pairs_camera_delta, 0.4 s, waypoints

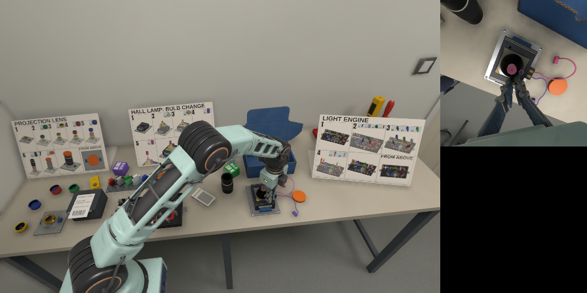R 207 210 975, 6 73 69, 71 -51 48, 8. Base. Camera 896, -5 -73 -68

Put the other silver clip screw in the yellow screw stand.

position x=-74 y=-92 z=-70 rotation rx=-0.5 ry=-4.0 rz=-3.6 grip=-2 | base forward=+0 left=+0 turn_left=+0.0
